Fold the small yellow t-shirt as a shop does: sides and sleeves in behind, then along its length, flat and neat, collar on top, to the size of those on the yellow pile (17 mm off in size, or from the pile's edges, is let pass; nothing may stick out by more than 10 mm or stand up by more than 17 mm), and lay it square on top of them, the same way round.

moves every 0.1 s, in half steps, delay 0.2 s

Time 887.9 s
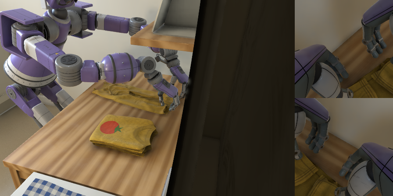C530 R528641481499599517597505475025t515527624i521566625m504566625r487567622e434591452 L541641503486599491421495561024t515473625i521433625m504434626r487433621e491582586

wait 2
R500504500 L500504500
R500508500 L500508500
R500512500 L498514501
R498516501 L498518501
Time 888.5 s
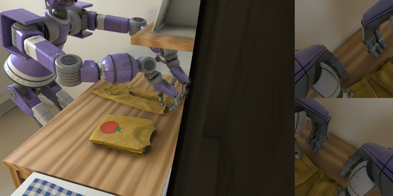C530 R528642481499599517597505475025t515527624i521566625m504566625r487567622e434591452 L541641503486599491421495561024t515473625i521433625m504434626r487433621e491582586

R498518501 L500518500
R498518501499500498500 L500516500497500499500
R500514500 L500514500
R500510500 L500510500
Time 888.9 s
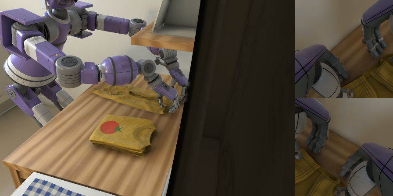C530 R528645481499599517597505475025t515527624i521566625m504566625r487567622e434593452 L541645503486599491421495561024t515473625i521433625m504434626r487433621e491584586

L499506498
L500502500
hold
hold
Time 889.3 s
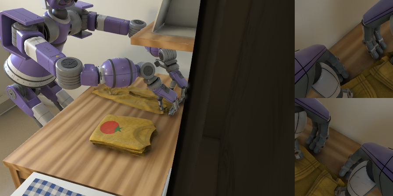C530 R528647481500599517597504475025t515527624i521566625m504566625r487567622e434594453 L541647503487599490421496561024t515473625i521433625m504434626r487433621e491585586

R498500501501500502500t500504500i500498500m500497500r500497500 L498502501503500501500t500495500i500503500m500503500r500502500
R496500501499500504500t500506500i500496500m500495500r500495500 L497502503t500493500i500505500m500505500r500505500
R494500502i500495500m500495500r500495500 L495500504501500504500i500505500m500505500
R494500502501500502500t500505500i500495500m500495500r500495500 L496500506t500494500i500506500m500506500r500505500
R494500502t500504500i500495500m500495500r500495500 L497500503503500501500t500494500i500506500m500506500r500505500
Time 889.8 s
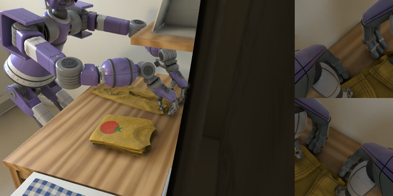C530 R527647481498599516597506475018t515531624i521564625m504563625r487563622e434594453 L540647503486599491421494561016t515468625i521437626m504437626r487436621e491585586

R494500502501500504500t500504500i500495500m500495500r500495500 L496502501503500501500t500494500i500506500m500506500r500505500
R494500502t500504500i500495500m500494500r500495500 L494500502t499494500i500506500m500506500r500505500e501492502
R496500501500500500500t500505500i500495500m500494500r500495500 L495500504t499494499i500506499m500506499r500505500
R496500501499500498500t500505500i500495500m500494500r500494500 L495500504499500498500t499492499i500506499m500507499r500505500
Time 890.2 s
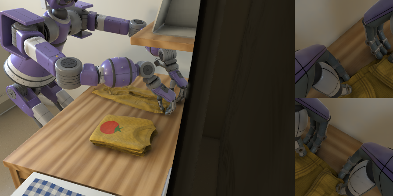C530 R526647481496598517597508475008t515535624i521558625m504557626r487558622e433593452 L539647504484598492421492561004t516462625i521443626m504444626r487442621e491584587

R496500499499500496500t500505500i500494500m500494500r500494500 L497500503497500497500i500506499m500507499r500505500
R496500501498500494500t500506500i500494499m500494499r500494500 L499500503497500497500t500497499i500506499r500505500
R498500501498500494500t500507499i500493498m500494499r500495500 L499500503497500497500i500507499m500506499r500505500
R500500500t500507499 L498500501497500497500t500488496m500505497r500505500
